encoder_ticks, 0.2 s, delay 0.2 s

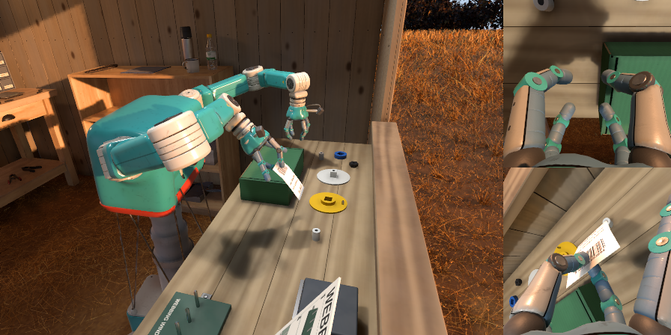R joints 109 60 -77 131 69 -94 -77, 464 -170 1007, 70 -12 -70, -70 9 -71, 0, tips 0 -6 123, 94 0 111, 0 6 124, -94 0 110. L joints 92 64 -71 96 -79 94 -1, 496 265 929, 0 1 -100, 60 -80 -1, 47, tips 0 30 123, 31 0 123, 0 -30 123, -31 0 123. Torso joints 324. Base. Camera 540 -960 1401, -17 88 -45, 98 17 -5
3289,2732,1171,3540,2828,983,1169,0,0,-6,123,94,0,111,0,6,124,-94,0,110,3100,2780,1235,3141,1149,3121,2033,47,0,30,123,31,0,123,0,-30,123,-31,0,123,324,0,0,2048

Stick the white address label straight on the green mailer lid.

3348,2513,1170,3433,2873,928,1273,0,0,-5,122,94,0,111,0,4,122,-95,0,110,3098,2780,1234,3141,1148,3120,2033,48,0,31,123,31,0,124,0,-31,124,-30,0,124,324,0,0,2048
